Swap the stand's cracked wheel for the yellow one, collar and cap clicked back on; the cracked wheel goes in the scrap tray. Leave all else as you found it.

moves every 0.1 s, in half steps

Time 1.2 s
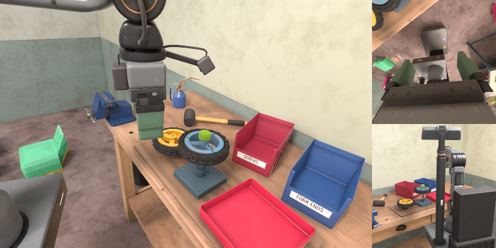C530 R485545333500600500529500404094e401499322

R500500500500500500460
R505502505500498500460
R510506514500496500460
R523512532500494500500
R536518550500490500500
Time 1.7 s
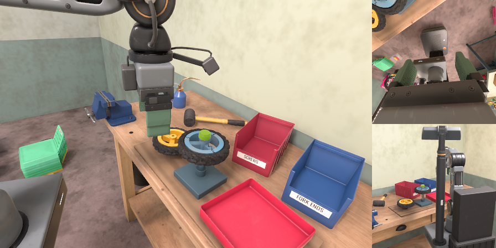C530 R489547338500600499532499405082e404500322

R548524564500486500467
R557528576500484500500
R558528580502484500500
R560530581502484498500
R560530581502484498500
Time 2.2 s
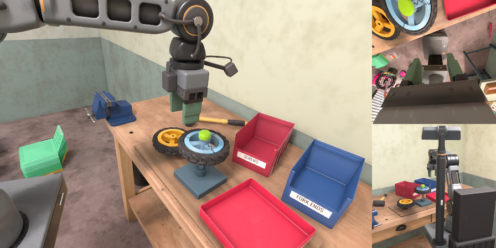C530 R504555359500600500546500411054e422505330

R560530581500482500500
R557528576500484500500
R552526569502486498500
R538520553502488498500
R525512534500492498500
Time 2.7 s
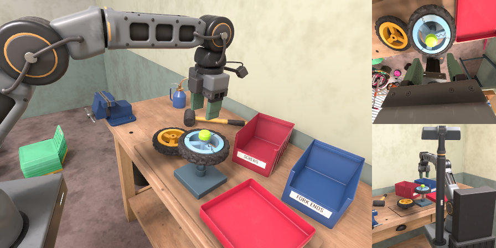C530 R517562376500600500557500418054e439517341

R514506516500496498500
R505502505
hold
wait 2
R502502500
R502512502
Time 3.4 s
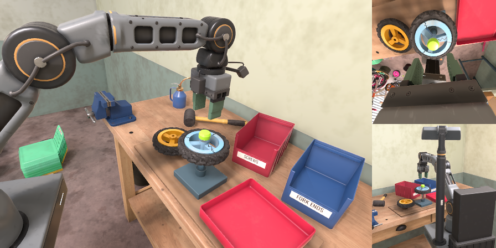C530 R518562378500600500558500419054e441519343

R502528502
R501552504
R503568505
R502566502
R500550500
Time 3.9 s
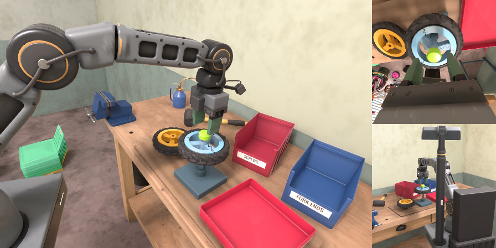C530 R519576379500600500558500419054e442520343

R500528500
R500514500
R500506500
hold
hold
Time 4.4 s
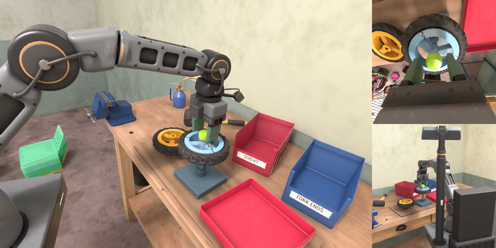C530 R519580379500600500558500419054e442520343

R502510500500500502460
R504518503500500500460
R502514500500500500460
R500504500
R500498500500500500460
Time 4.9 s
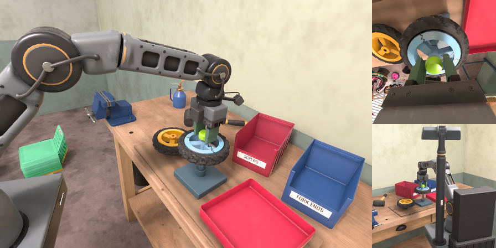C530 R519583379500600500558500419036e443521344

R500500500500500500464
hold
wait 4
R500494500
R500488500
R500478500
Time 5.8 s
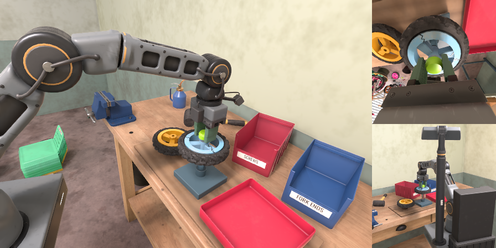C530 R519583379500600500558500419034e443521344

R500470500
R500466500
R500476502
R492478513
R479480527
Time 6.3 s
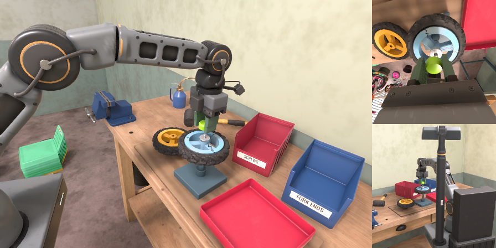C530 R518575381500600500558500419034e442520344

R463494553
R452508573
R444520582
R442526586
R442532586
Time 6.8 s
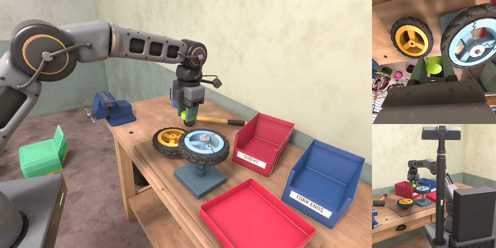C530 R504579401500600500558500419034e436519351

R441538588
R442540586
R444540582
R445544580
R447548581
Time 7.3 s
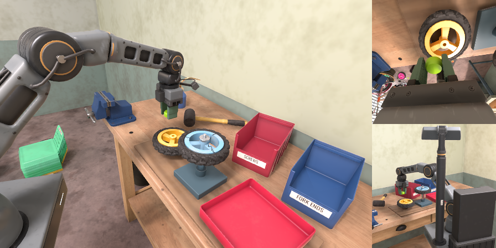C530 R488590424500600499558499419034e432523362

R447550581
R447552581
R447558577
R450562573
R454568570
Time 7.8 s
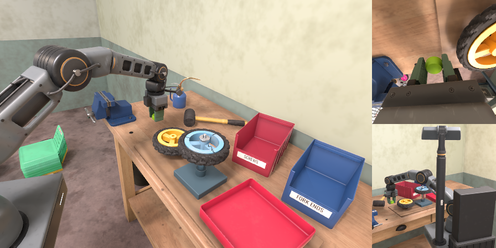C530 R474606446500600499558499419034e429534375

R460574562
R468580548
R479578531
R490562515
R497544504
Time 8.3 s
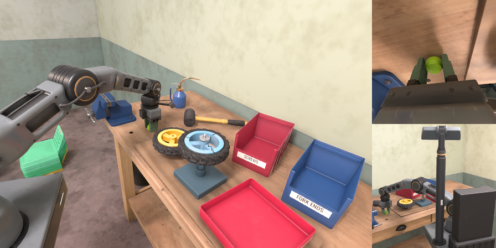C530 R468625455500600500558500419034e428548384

R500526500
R500516500
R500506500
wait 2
R500504500500500500519
R500500500
hold
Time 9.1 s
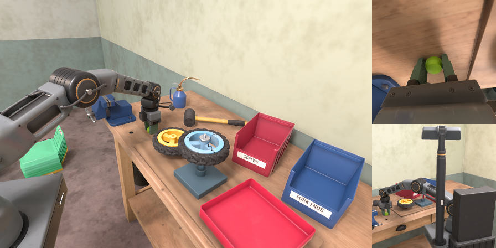C530 R468628455500600500558500419034e429550385

hold
hold
hold
hold
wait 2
R500488500
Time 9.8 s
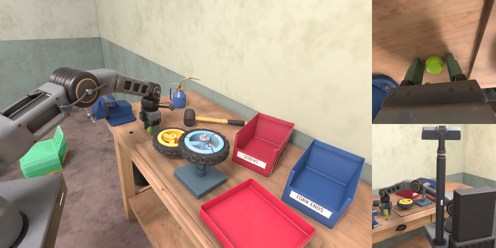C530 R468628455500600500558500419053e429550385

R502472498
R508450489
R514432478
R527420460
R537418443500500500496
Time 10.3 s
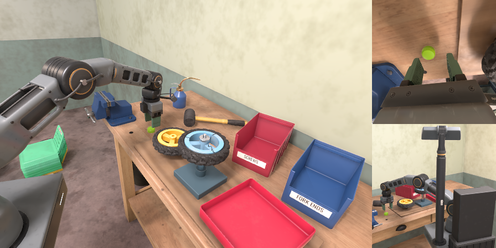C530 R471613450500600500558500419053e429541380

R545424432
R548430427
R551436423
R553440421
R555446420
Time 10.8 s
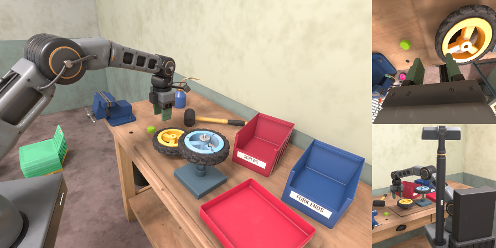C530 R484594430500600500558500419049e431526366

R556448418
R556450418
R556454416
R556458414
R559460412
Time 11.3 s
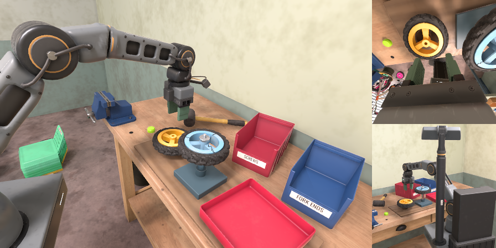C530 R500581407500600500558500419049e434520354

R561464412
R561470412
R558480414
R553492419
R540508440
